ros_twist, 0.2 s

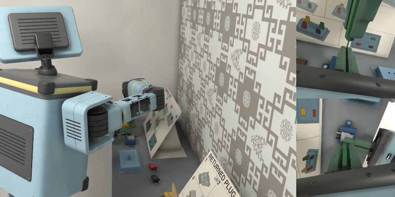R 522 -36 130, 0 -1 -100, -90 44 -1, 18. L 519 -30 73, 63 -75 -20, -77 -64 0, 2. Base. Camera -632 -897 812, 79 51 -35, 55 -84 1

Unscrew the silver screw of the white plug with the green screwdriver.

right_twist: {linear: {x: 0.000, y: 0.001, z: 0.003}, angular: {x: 0.00, y: -0.02, z: 0.00}}
right_gripper: {position: 0.033}
left_twist: {linear: {x: 0.003, y: 0.000, z: 0.000}, angular: {x: 0.00, y: 0.00, z: 0.00}}
left_gripper: {position: 0.000}
cmd_vel: {linear: {x: 0.000, y: 0.000}, angular: {z: 0.00}}
